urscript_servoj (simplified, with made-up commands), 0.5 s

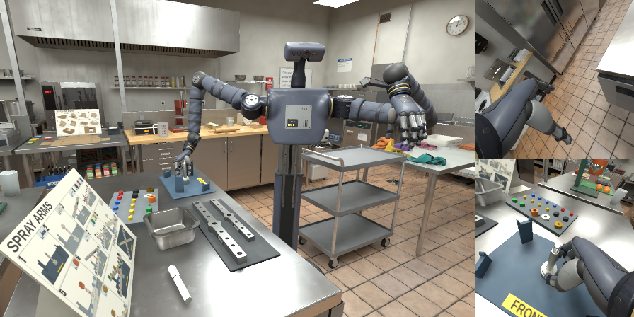R joints 40 125 -127 114 91 35 41, 118 -571 957, 33 27 -90, 61 -79 -1, 19, tips 18 24 124, 15 70 125, 7 45 63, -10 42 56, -22 42 51. L joints 80 49 -52 107 62 -97 47, 563 236 1246, 0 0 -100, -100 0 0, 96, tips 15 12 123, 21 -106 124, 4 -106 125, -13 -107 122, -28 -104 102. Torso joints 809. Base. Camera 1385 -203 1392, -96 -7 -26, -7 100 1
right: servoj([0.7025, 2.1754, -2.2126, 1.9974, 1.5887, 0.6087, 0.7073])
right: rq_move(205)
right: set_thumb([0.018, 0.024, 0.124])
right: set_index([0.015, 0.070, 0.125])
right: set_middle([0.007, 0.045, 0.063])
right: set_ring([-0.010, 0.042, 0.056])
right: set_little([-0.022, 0.042, 0.051])
left: servoj([1.3938, 0.8544, -0.9073, 1.8753, 1.0843, -1.7003, 0.8126])
left: rq_move(0)
left: set_thumb([0.015, 0.012, 0.123])
left: set_index([0.021, -0.106, 0.124])
left: set_middle([0.004, -0.106, 0.125])
left: set_ring([-0.013, -0.107, 0.122])
left: set_little([-0.028, -0.104, 0.102])
set_torso([0.809])
set_base([0.000, 0.000, 0.0000])

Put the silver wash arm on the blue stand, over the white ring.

right: servoj([0.4762, 2.4191, -1.9975, 2.1204, 1.3632, 0.5939, 0.9960])
right: rq_move(170)
right: set_thumb([0.015, 0.015, 0.124])
right: set_index([0.015, 0.079, 0.125])
right: set_middle([0.007, 0.043, 0.074])
right: set_ring([-0.010, 0.040, 0.065])
right: set_little([-0.022, 0.039, 0.059])
left: servoj([1.3948, 0.8520, -0.9083, 1.8734, 1.0833, -1.7009, 0.8127])
set_base([0.000, 0.000, -0.0002])
